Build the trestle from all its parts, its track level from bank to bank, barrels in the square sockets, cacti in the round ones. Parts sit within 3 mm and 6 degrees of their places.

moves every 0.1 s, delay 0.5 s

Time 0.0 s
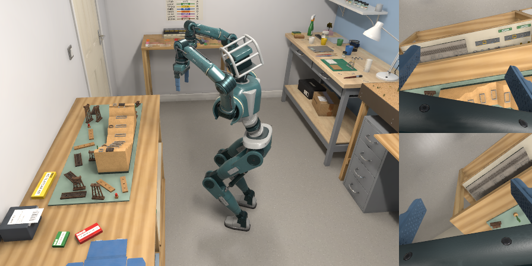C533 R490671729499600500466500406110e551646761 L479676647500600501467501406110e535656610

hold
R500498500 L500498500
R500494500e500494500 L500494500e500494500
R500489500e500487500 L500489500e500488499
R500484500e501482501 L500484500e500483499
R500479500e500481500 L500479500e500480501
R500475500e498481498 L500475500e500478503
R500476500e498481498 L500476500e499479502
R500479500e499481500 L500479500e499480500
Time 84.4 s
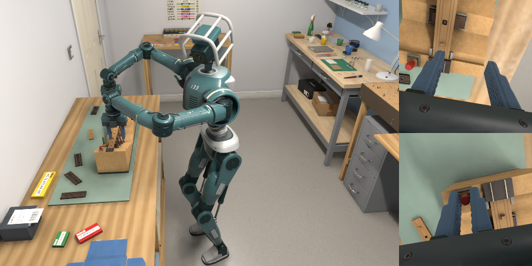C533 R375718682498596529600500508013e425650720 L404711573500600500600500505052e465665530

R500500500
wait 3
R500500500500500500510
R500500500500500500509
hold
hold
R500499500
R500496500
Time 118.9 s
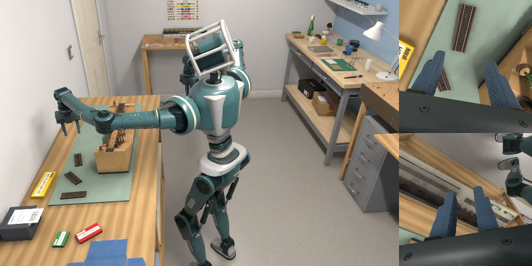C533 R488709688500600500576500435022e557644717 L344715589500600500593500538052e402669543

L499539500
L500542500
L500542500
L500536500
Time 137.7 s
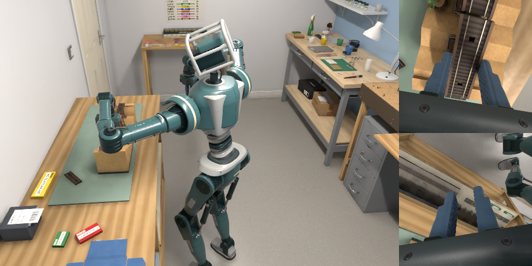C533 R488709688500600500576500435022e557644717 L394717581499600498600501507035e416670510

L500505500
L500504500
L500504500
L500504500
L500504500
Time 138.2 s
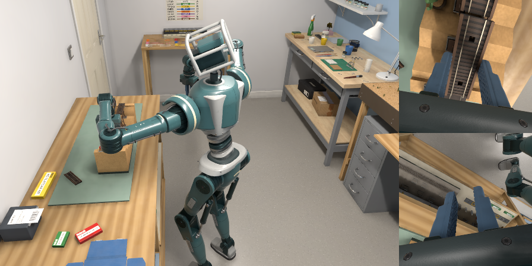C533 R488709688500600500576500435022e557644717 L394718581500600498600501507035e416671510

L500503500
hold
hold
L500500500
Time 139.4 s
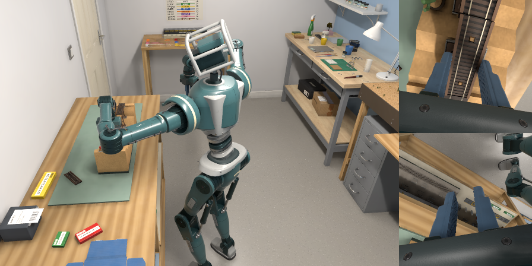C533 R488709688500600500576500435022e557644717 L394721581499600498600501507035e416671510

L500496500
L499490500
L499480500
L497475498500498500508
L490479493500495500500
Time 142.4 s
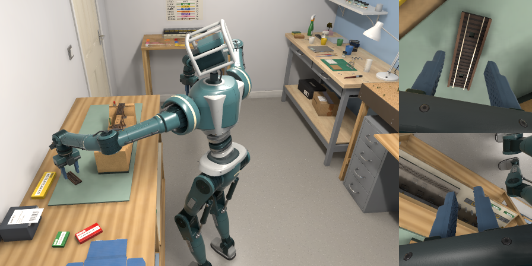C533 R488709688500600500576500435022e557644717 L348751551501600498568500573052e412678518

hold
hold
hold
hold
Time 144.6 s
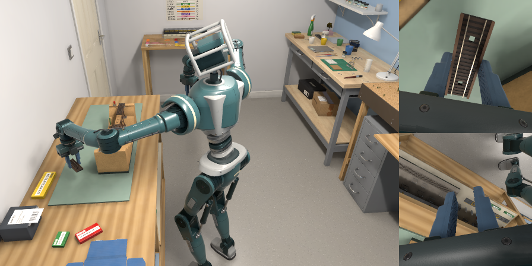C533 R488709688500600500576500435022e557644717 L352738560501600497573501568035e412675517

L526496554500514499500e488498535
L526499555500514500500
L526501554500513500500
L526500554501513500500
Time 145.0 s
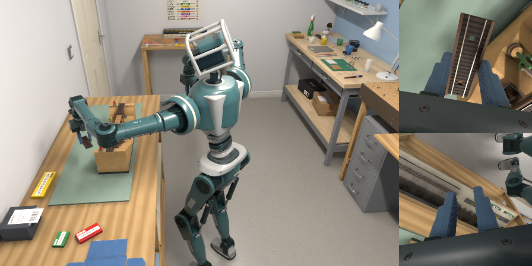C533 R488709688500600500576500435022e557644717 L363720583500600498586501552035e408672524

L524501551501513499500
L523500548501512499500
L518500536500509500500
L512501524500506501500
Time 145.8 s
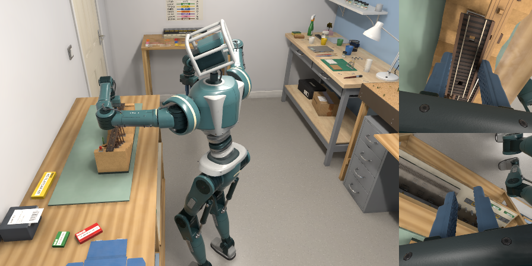C533 R488709688500600500576500435022e557644717 L386717630501600498599500514035e401672558

hold
hold
L500502499
L500503498500501500500
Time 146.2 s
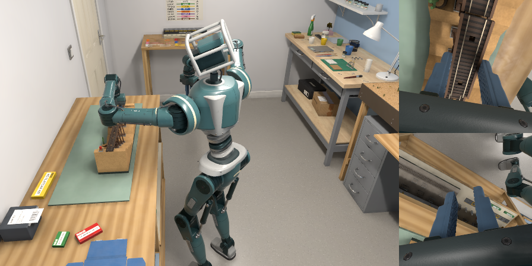C533 R488709688500600500576500435022e557644717 L389718637500600498600500508035e402672564

L500503498
L500503499
L500503500
L500503500
L500504500
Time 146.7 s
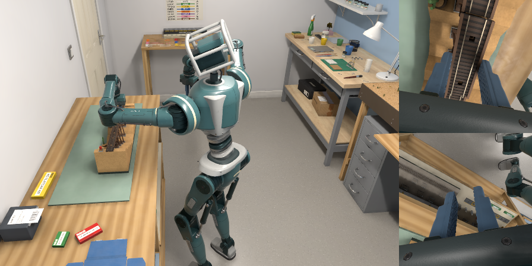C533 R488709688500600500576500435022e557645717 L389718637500600498600500508035e402672564

L500504500
L500504500
L500504500
hold
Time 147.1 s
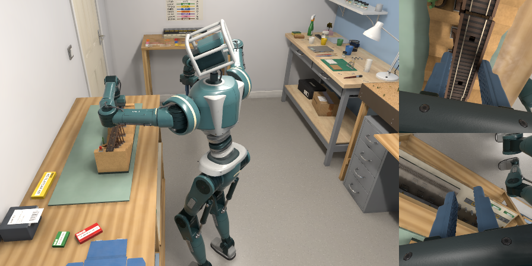C533 R488709688500600500576500435022e557645717 L389719636500600498600500507035e402673563

hold
L500500500
hold
hold
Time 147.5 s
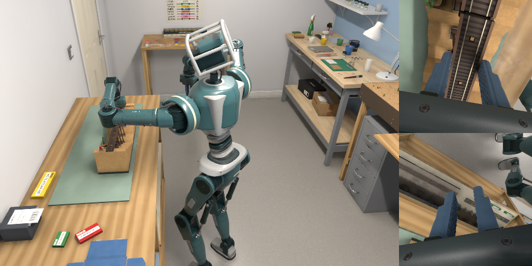C533 R488709688500600500576500435022e557645717 L389721636500600498600500507035e402674563

hold
L500500500500500500510
L500500500500500500509
hold
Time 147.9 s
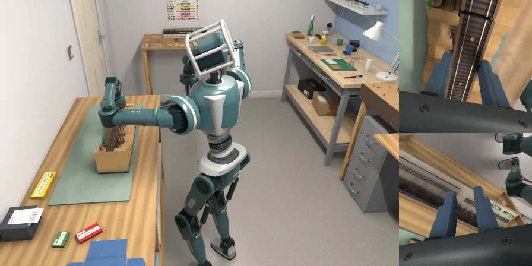C533 R488709688500600500576500435022e557645717 L389721636500600498600500507035e402674563

hold
hold
L500499500
L500497500
L500487500
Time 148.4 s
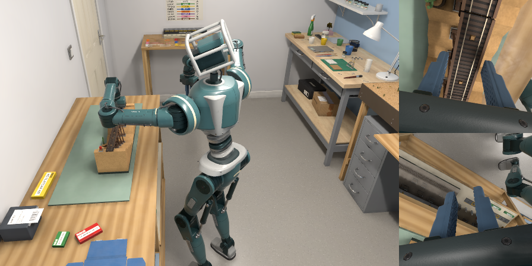C533 R488709688500600500576500435022e557645717 L389721636500600498600500507044e402674563

L501476500500500500512
L507466501
L514460501
L527461502e501476504
L541467504e503467502
L548477504e503474503
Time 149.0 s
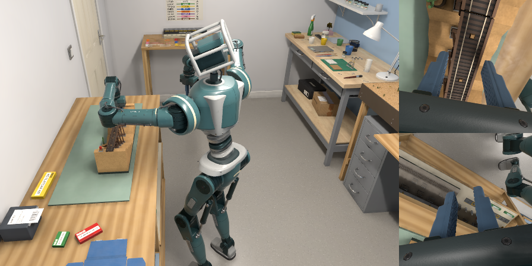C533 R488709688500600500576500435022e557645717 L389720636500600498600500507044e402673563

L548488503e503486507
L539495503
L526499502
L514501501
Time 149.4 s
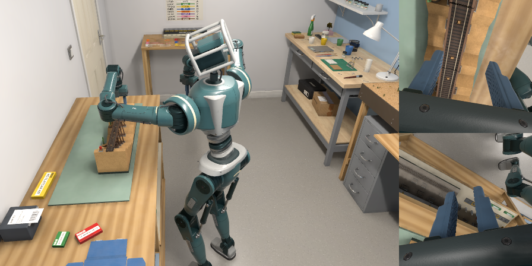C533 R488709688500600500576500435022e557644717 L396703637500600498600500507056e402665564

L505502501
hold
hold
L500500500
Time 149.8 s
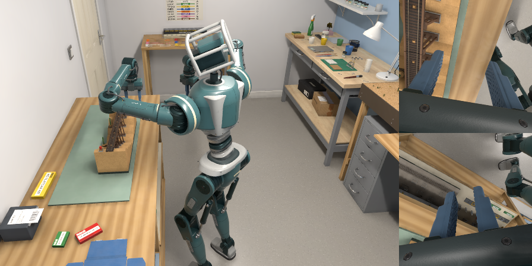C533 R488709688500600500576500435022e557645717 L416696638499600498600501507056e403657567

hold
hold
L500500500
hold
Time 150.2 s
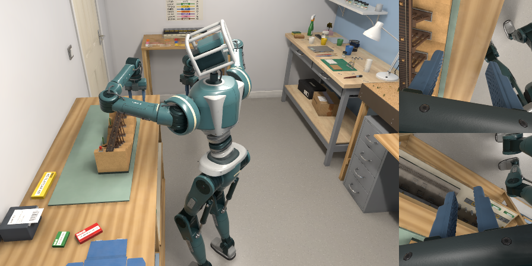C533 R488709688500600500576500435022e557645717 L419696639500600498600500507056e403657568

hold
hold
hold
hold
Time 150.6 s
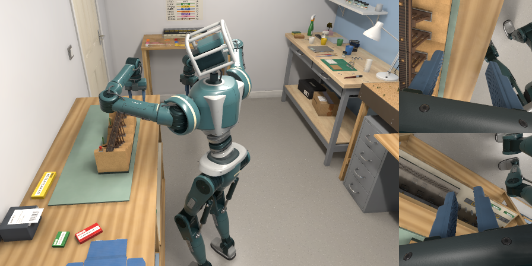C533 R488709688500600500576500435022e557645717 L419696639500600498600500507056e403657568

hold
hold
hold
hold
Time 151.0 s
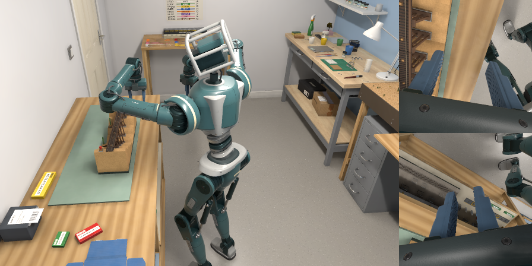C533 R488709688500600500576500435022e557645717 L419696639500600498600500507056e403657568

done
